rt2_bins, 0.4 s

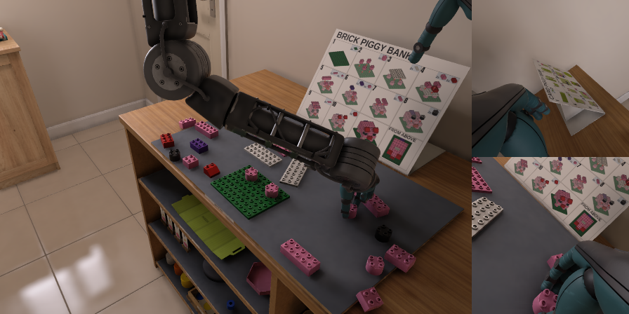R 336 -12 32, 0 1 -100, -32 95 1, 28, tips 15 23 125, 24 65 126, 7 67 125, -10 40 66. L 459 -29 406, 0 0 -100, -100 0 0, 96, tips 15 12 123, 21 -106 124, 4 -106 125, -13 -107 122. Base. Camera 680 -590 614, -66 49 -58, 60 80 -1

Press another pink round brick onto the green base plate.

0 106 106 156 128 128 111 228 129 137 126 127 124 127 127 124 127 128 128 125 128 128 128 128 128 128 0 128 128 128 128 128 128 128 128 128 128 128 128 128 128 128
